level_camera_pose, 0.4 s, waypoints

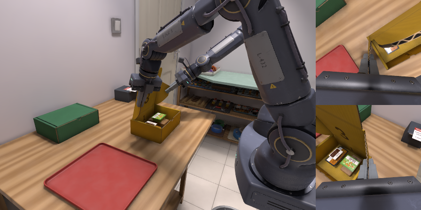R 63 285 895, -76 64 -3, -14 -12 98, 2. L -59 273 669, -22 96 19, 90 13 41, 2. Base. Camera 1226, 2 38 92, 100 -4 0
R516571474424564497486488598002 L485568417478596519590513541002 B500500500

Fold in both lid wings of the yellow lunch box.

R516572469421559517516492598001 L489569419471594519574509566000
